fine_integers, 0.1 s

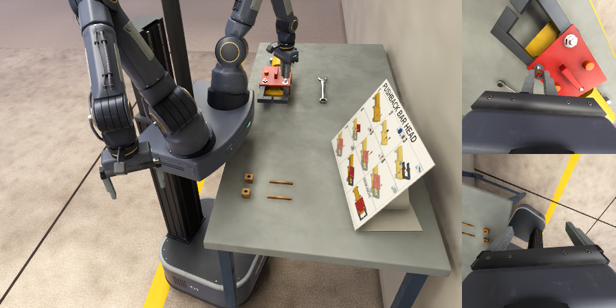R 97 -450 1075, 0 0 -100, -76 -65 0, 110. L 182 458 934, 0 0 -100, -83 56 0, 18. Base. Camera 613 -903 1712, -36 67 -65, 90 42 -7
9735,-45048,107451,28509,-13198,4,11000,18156,45770,93381,-14764,27697,19,1801,0,0,0

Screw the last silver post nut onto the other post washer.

9740,-45045,107452,28508,-13198,9,11000,18179,45786,93251,-14748,27705,18,8,-2,1,-1
